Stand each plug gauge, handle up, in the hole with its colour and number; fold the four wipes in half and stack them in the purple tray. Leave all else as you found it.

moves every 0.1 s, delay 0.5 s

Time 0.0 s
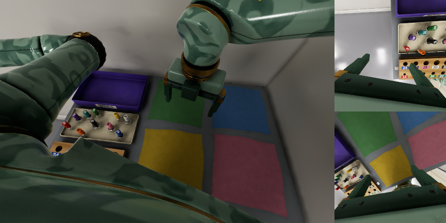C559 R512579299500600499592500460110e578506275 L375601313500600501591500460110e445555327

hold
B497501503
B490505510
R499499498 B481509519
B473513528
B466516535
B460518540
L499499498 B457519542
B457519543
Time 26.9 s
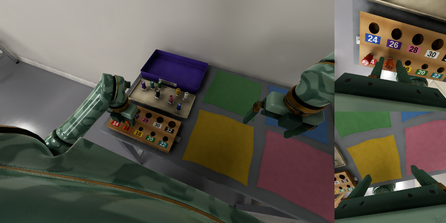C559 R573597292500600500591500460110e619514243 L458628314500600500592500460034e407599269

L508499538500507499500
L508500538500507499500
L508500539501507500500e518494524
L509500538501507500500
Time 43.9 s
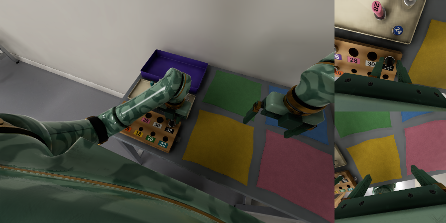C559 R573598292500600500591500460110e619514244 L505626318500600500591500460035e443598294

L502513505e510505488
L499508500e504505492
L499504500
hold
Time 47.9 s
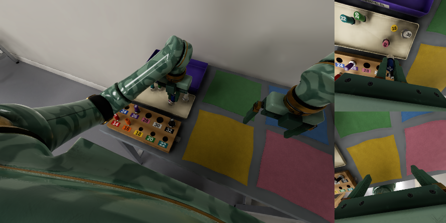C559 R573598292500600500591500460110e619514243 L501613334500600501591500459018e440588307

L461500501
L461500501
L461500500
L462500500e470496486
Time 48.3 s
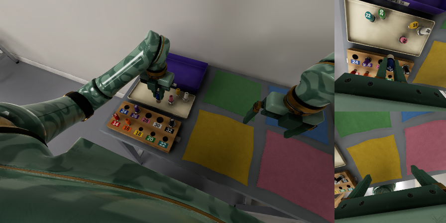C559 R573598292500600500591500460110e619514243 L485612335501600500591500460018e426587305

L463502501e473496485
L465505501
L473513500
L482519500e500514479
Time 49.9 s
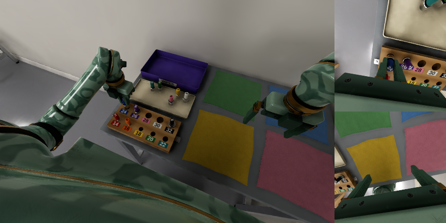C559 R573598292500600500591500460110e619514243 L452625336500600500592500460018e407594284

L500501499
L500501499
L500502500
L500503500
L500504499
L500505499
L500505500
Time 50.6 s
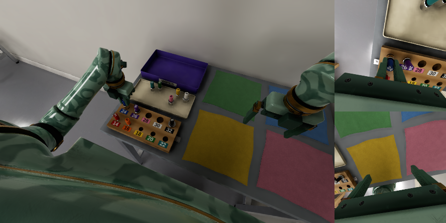C559 R573598292500600500591500460110e619514243 L452625336500600500591500460018e407595284

L500505500
L500504499
L500502499
Le505503497
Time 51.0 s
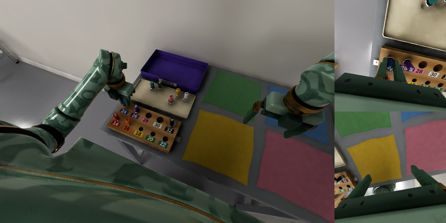C559 R573598292500600500591500460110e619514243 L452627336500600500591500460018e409596282

L500500500
hold
hold
hold
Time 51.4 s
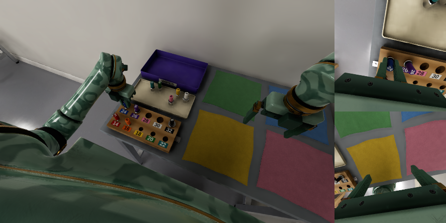C559 R573598292500600500591500460110e619514243 L452629336500600500591500460018e410597281

L500499500500500500517
hold
hold
hold
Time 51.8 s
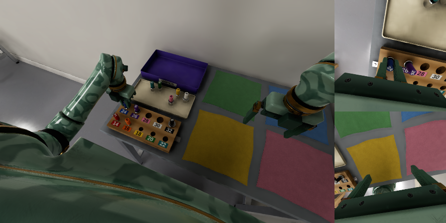C559 R573598292500600500591500460110e619514244 L452630336500600500592500460018e411598281

hold
L500500499
hold
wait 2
L500495500
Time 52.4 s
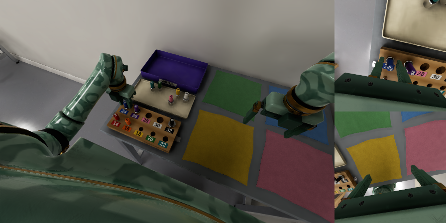C559 R573598292500600500591500460110e619514244 L452630336500600500591500460035e411598281

L500490500
L502484502500502500500
L505481506500505500500
L513486514500508500500
L520493522500510500500
L524498526500512500500
L525499527500513500500e523494525
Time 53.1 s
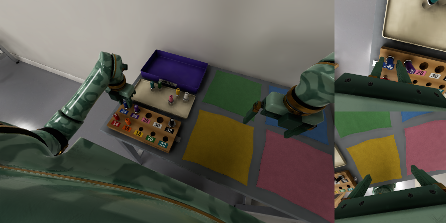C559 R573598292500600500591500460110e619514244 L452627336500600500591500459035e409596283

L525499527500513499500e524493524
L524499527500512499500e529495520
L525500527501512499500e533496516
L525500527501512500500e536496514
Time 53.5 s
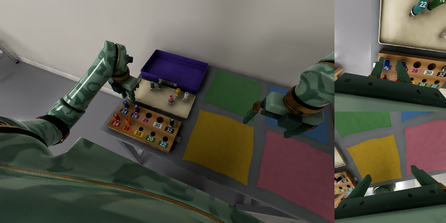C559 R573598292500600500591500460110e619514244 L459622343500600500585500448035e415592294

L524504526501513500500e538497511
L522509523501512499500e537498507
L516515516501509499500e533503499
L508519507501505500500e525507492
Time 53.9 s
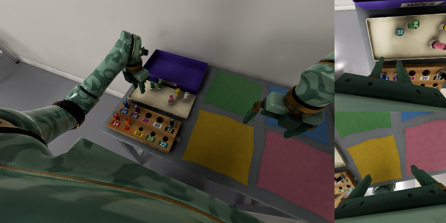C559 R573597292500600500591499460110e619514243 L469622355500600499574499433035e427589303

L502517501e517508490
L500512500e511506492
L499506500e505504495
L499504499
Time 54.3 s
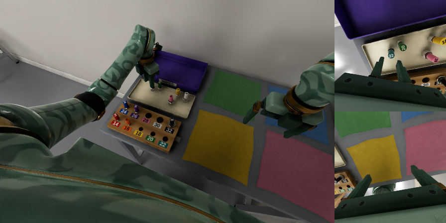C559 R573598292500600500591500460110e618514243 L479624365500600499562499421035e442588306

hold
L500501499
L500500500
hold
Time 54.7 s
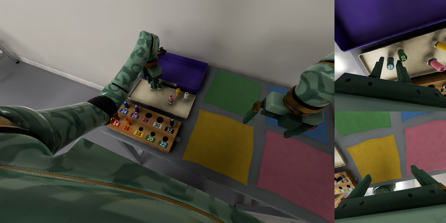C559 R573598292500600500591500460110e619514244 L480631367500600500559500419035e447591304

hold
hold
L500499500500500500497
hold
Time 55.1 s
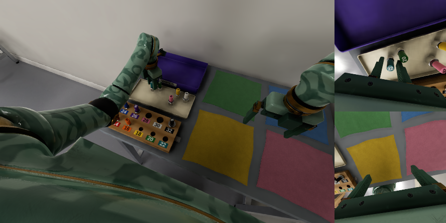C559 R573598292500600500591500460110e619514244 L480631367500600500559500419035e447591303

L500500499500500500497
L500500499
L500499499500500500497
L500499500
L500500500500500500497
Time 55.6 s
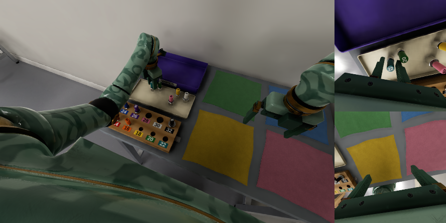C559 R573598292500600500591500460110e619514244 L480631367500600500559500419032e447591303

hold
L500499499500500500497
hold
L499500500500500500497
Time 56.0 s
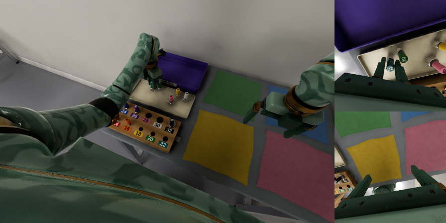C559 R573598292500600500591500460110e619514244 L480631367500600500559500419025e447591303

hold
L500500500500500500497
hold
hold
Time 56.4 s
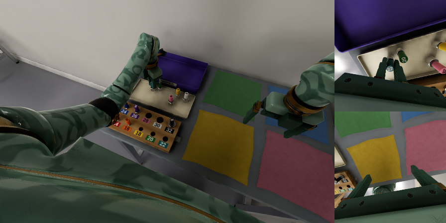C559 R573598292500600500591500460110e619514244 L480631367500600500559500419019e447591303

hold
L500496500
L500491499
L500485498
L500482496
L502480491
L504480484
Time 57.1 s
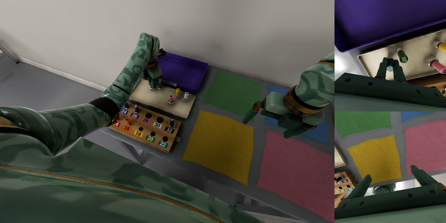C559 R573598292500600500591500460110e619514244 L480631367500600500559500419017e447591303

L506485474
L507491466
L509496462
L509499462
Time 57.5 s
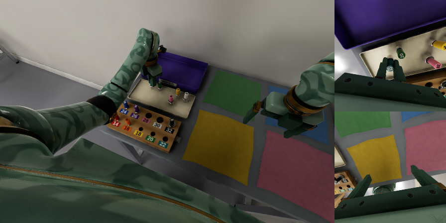C559 R573598292500600500591500460110e619514243 L480625365500600500559500419017e444590305

L509500462
L509500462
L509500462
L508500462
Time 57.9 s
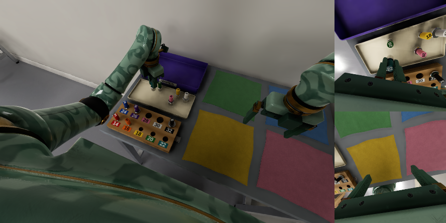C559 R573598292500600499591500460110e619514243 L483619354500600501559501419017e437592302

L508500462
L509500462
L509500462
L509500462
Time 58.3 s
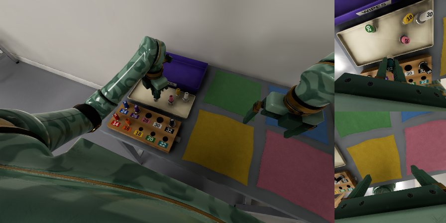C559 R573598292500600499591500460110e619514243 L487620338500600501559501419017e431594299

L509500463
L508500463
L508499466
L507500471
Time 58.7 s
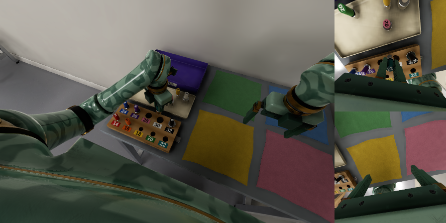C559 R573598292500600499591500460110e619514244 L491620322500600501559501419017e428594298

L505505479
L503510486
L502509492
L501506497
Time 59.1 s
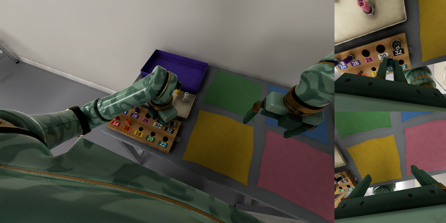C559 R573598292500600499591500460110e619514244 L494620306500600500559500419017e428594297

L500504499
L500502500
L500501500
L500501500
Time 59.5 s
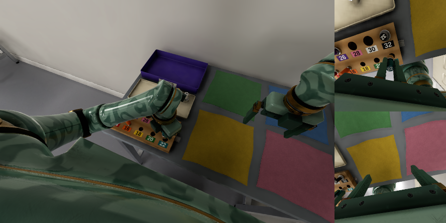C559 R573598292500600500591500460110e618514244 L496623298500600500559500419017e429597294

hold
hold
hold
L500500499
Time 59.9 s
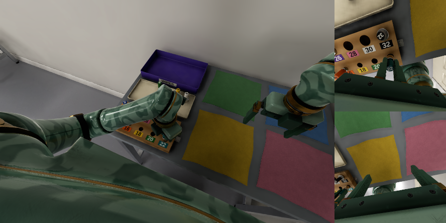C559 R573598292500600500591500460110e619514244 L496625298500600500559500419017e429598292

L500501499
L500502499
L500502499
L500503500e499500499
L500504500
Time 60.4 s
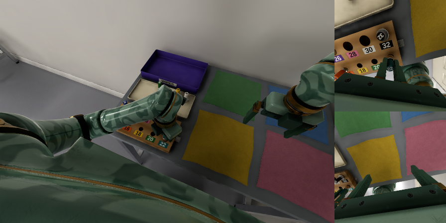C559 R573598292500600500591500460110e619514244 L496625298500600500559500419017e429598292

L499505499
L500506499
L500506499
L500504500
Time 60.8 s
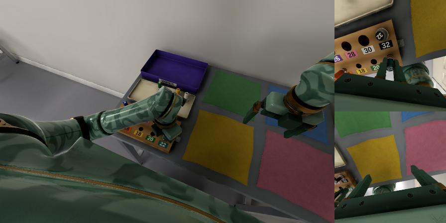C559 R573598292500600500591500460110e618514244 L496626298500600500559500419017e429599291

L499502500
hold
hold
L500500500500500500517
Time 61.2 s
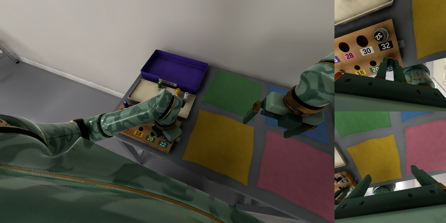C559 R573598292500600500591500460110e619514244 L496629297500600500559500419017e429600288

hold
hold
L500500499
hold
hold
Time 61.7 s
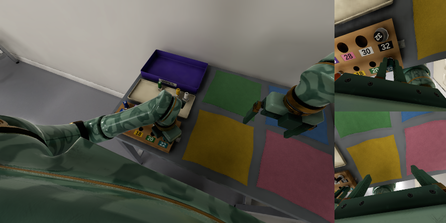C559 R573598292500600500591500460110e618514244 L496630298500600500559500419017e429600287

hold
L500495500
L500490500
L500484501
L500480505
L502483516
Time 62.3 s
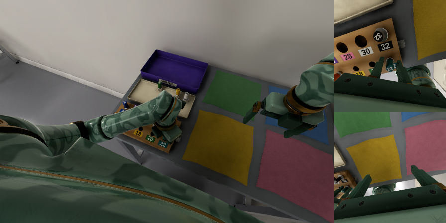C559 R573598292500600500591500460110e619514244 L496630297500600500559500420034e429600287

L504490528
L505495534500500500500
L505498537e507494511
L505499538
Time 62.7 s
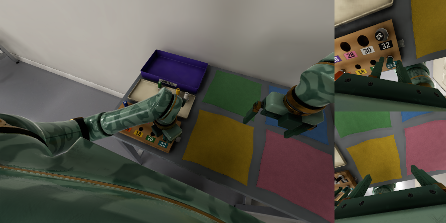C559 R573598292500600500591500460110e619514244 L496625298500600500559500419034e429597294

L505499538
L505499537
L505499538
L505500538
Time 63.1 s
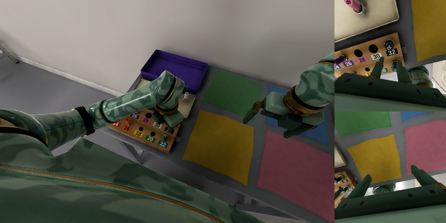C559 R573598292500600500591500460110e618514244 L498621310500600500559500419034e432594299

L505501537
L505506534
L504512529
L502518519e517508489
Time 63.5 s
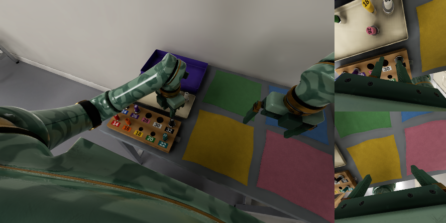C559 R573598292500600500591500460110e618514244 L500620326500600499559500419034e438591303

L501521508e515512483
L500517501
L500511500
L500506500
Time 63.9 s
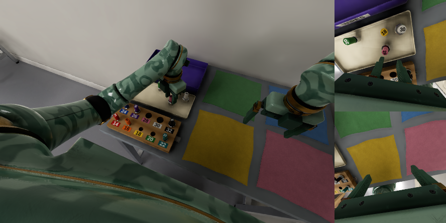C559 R573598292500600500591500460110e618514243 L503622341500600499559499419034e445590304

L499503500e504504495
L499501500e505504494
L500501499e504503495
hold
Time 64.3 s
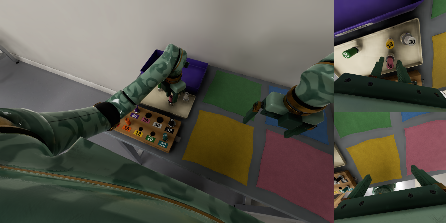C559 R573598292500600500591500460110e618514244 L503630345500600500559499419034e450594300

hold
hold
L500499499500500500497
hold
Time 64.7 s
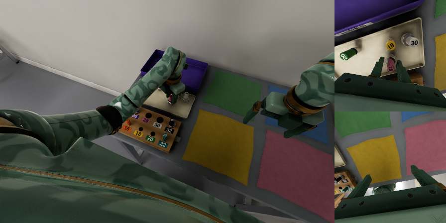C559 R573598292500600500591500460110e618514243 L503631345500600500559500419034e451595297

L500500499500500500497
L500500499500500500497
L500500499500500500497
L500499500500500500497
L500499500500500500497
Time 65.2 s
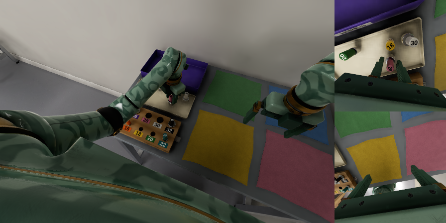C559 R573598292500600500591500460110e619514243 L503631345500600500559500419031e451595297

L500499500500500500497
L500500500500500500497
L500500500500500500497
L500500499500500500497
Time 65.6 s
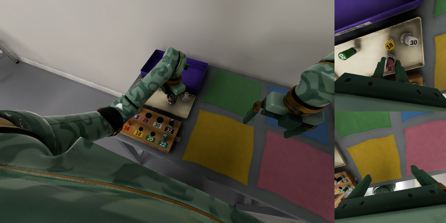C559 R573598292500600500591500460110e619514243 L503631345500600500559500419025e451595297

L500499499500500500497
L500499499500500500497
hold
L499499500500500500497
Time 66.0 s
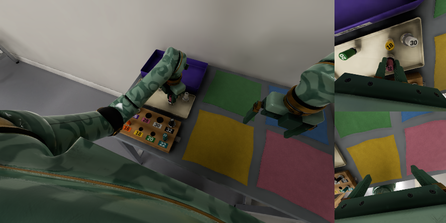C559 R573598292500600500591500460110e619514243 L503631345500600500559500419019e452595297

hold
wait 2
L500494499
L499487499
L496479497
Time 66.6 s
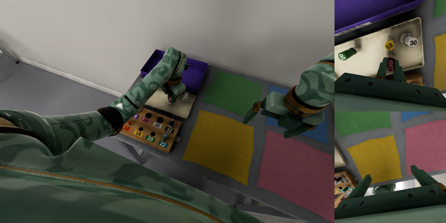C559 R573598292500600500591500460110e619514243 L503631345500600500559500419018e451595297

L492474493
L484477487
L476485481
L471492477
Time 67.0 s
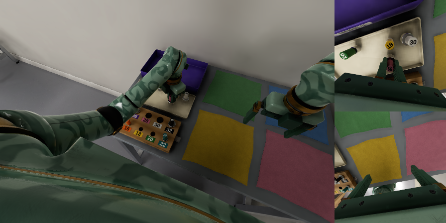C559 R573598292500600500591500460110e618514243 L503629345500600500559500419018e450594299

L470497475
L470500475
L470501476
L473504479e470503485
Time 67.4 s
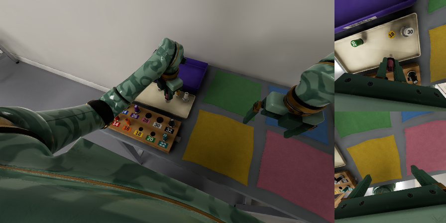C559 R573598292500600500591500460110e618514243 L497620340500600500559500420018e440592302

L478507482e477504483
L487509489e488505486
L495509496
L499506499
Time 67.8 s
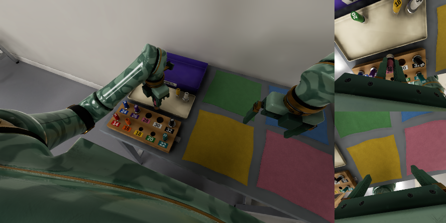C559 R573598292500600500591500460110e619514243 L484620330500600500559500419018e426594297

L500503500
hold
L500501499
hold
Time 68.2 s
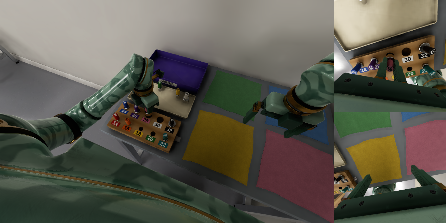C559 R573598292500600500591500460110e619514244 L478624325500600500559500419018e420596291

hold
hold
L499500500
L499501500
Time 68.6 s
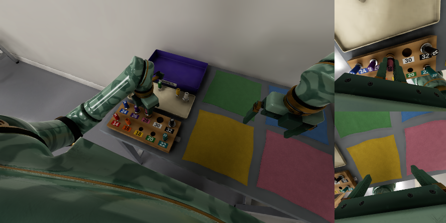C559 R573598292500600500591500460110e619514243 L478625325500600500559500419018e420597290

L499502499
L500502499
L500503499
L500504499
L500505499
L500505499
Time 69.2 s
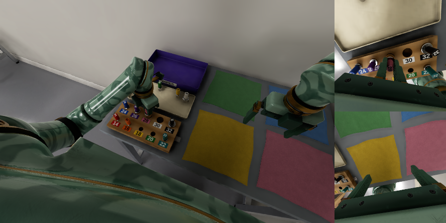C559 R573598292500600500591500460110e619514243 L478625325500600500559500419018e420597289

L500505500
L500504500
hold
L500500499
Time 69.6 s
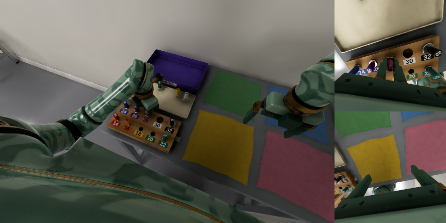C559 R573598292500600500591500460110e619514243 L478627325500600500559500419018e421599287

hold
hold
L499500500500500500517
hold
